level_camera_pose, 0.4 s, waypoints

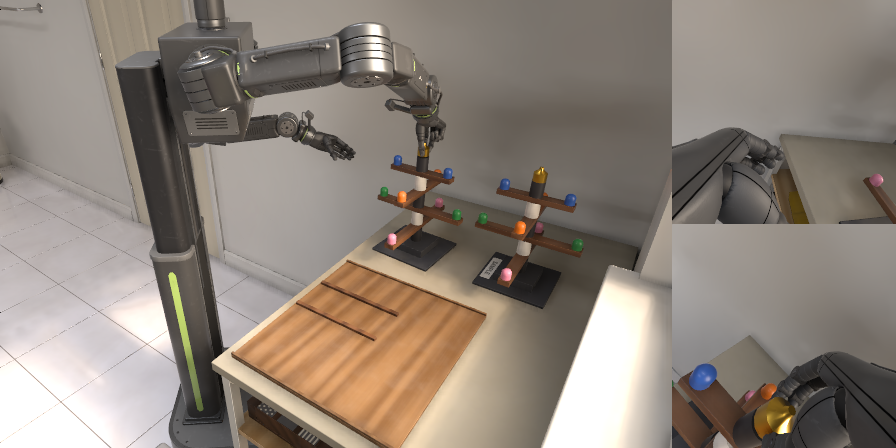R 231 438 1180, 0 100 -1, 50 1 86, 22, tips 11 22 104, 21 58 105, 5 57 105, -8 33 51, -18 33 46. L 22 542 1415, 65 51 -57, -58 -15 -80, 81, tips 13 10 103, 18 -89 104, 3 -90 105, -11 -90 102, -24 -88 86. Base. Camera 742, 0 49 87, 100 1 0
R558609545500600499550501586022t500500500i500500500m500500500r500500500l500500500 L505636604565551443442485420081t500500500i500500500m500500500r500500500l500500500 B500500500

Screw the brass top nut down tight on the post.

R558609545500600500599500516008t505521493i498488496m500492496r500500498l500501498
